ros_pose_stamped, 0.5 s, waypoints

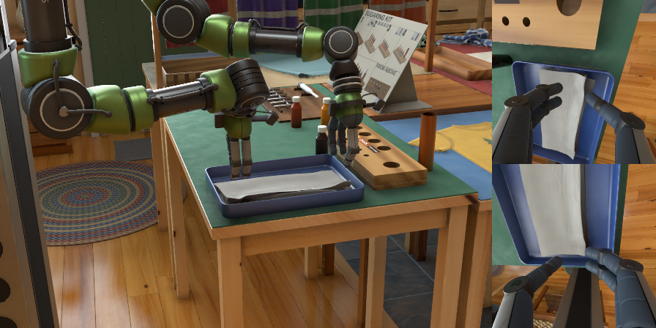R 381 1 891, -2 19 -98, 10 -98 -20, 34, tips 0 -26 146, 12 25 147, -12 25 147. L 621 27 892, -2 19 -98, 11 -98 -19, 34, tips 0 26 145, 12 -25 147, -12 -25 147. Base. Camera 260 -1263 1389, 10 93 -36, 99 -12 -3
right_pose: {position: {x: 0.3815, y: 0.0006, z: 0.8913}, orientation: {x: -0.994, y: -0.053, z: 0.006, w: 0.098}}
right_gripper: {position: 0.0338}
right_thumb: {thumb_x: 0.0000, thumb_y: -0.0262, thumb_z: 0.1458}
right_index: {index_x: 0.0115, index_y: 0.0247, index_z: 0.1466}
right_middle: {middle_x: -0.0115, middle_y: 0.0246, middle_z: 0.1469}
left_pose: {position: {x: 0.6214, y: 0.0275, z: 0.8920}, orientation: {x: -0.994, y: -0.055, z: 0.004, w: 0.096}}
left_gripper: {position: 0.0343}
left_thumb: {thumb_x: 0.0000, thumb_y: 0.0263, thumb_z: 0.1454}
left_index: {index_x: 0.0115, index_y: -0.0251, index_z: 0.1467}
left_middle: {middle_x: -0.0115, middle_y: -0.0252, middle_z: 0.1468}
base: {forward: 0.0000, left: 0.0000, turn_left: 0.000}

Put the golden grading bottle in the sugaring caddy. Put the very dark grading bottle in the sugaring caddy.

right_pose: {position: {x: 0.3810, y: 0.0018, z: 0.8913}, orientation: {x: -0.994, y: -0.053, z: 0.006, w: 0.098}}
right_gripper: {position: 0.0335}
right_thumb: {thumb_x: 0.0000, thumb_y: -0.0263, thumb_z: 0.1457}
right_index: {index_x: 0.0115, index_y: 0.0248, index_z: 0.1466}
right_middle: {middle_x: -0.0115, middle_y: 0.0248, middle_z: 0.1468}
left_pose: {position: {x: 0.6221, y: 0.0281, z: 0.8922}, orientation: {x: -0.994, y: -0.055, z: 0.004, w: 0.096}}
left_gripper: {position: 0.0345}
left_thumb: {thumb_x: 0.0000, thumb_y: 0.0264, thumb_z: 0.1454}
left_index: {index_x: 0.0115, index_y: -0.0252, index_z: 0.1466}
left_middle: {middle_x: -0.0115, middle_y: -0.0253, middle_z: 0.1467}
base: {forward: 0.0000, left: 0.0002, turn_left: 0.000}
